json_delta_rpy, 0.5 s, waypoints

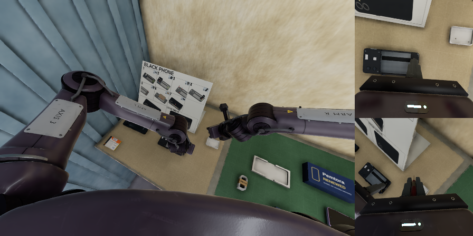R 462 -135 972, 48 23 -85, 42 -91 0, 10. L 400 -7 879, 36 -12 -93, -33 -94 -1, 0. Base. Head 5 54. Camera 129 5 1510, 58 5 -81, 9 -100 0

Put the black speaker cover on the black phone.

{"right": {"position": {"x": -0.1, "y": 0.2, "z": 0.1}, "rotation": {"roll": -0.1, "pitch": 0.0, "yaw": 0.0}, "grip": 0.00}, "left": {"position": {"x": 1.0, "y": -0.5, "z": -9.3}, "rotation": {"roll": -0.1, "pitch": -0.1, "yaw": 0.0}}, "base": {"forward": -0.1, "left": -0.1, "turn_left": 0.0}, "head": {"pan": 0.1, "tilt": 0.0}}
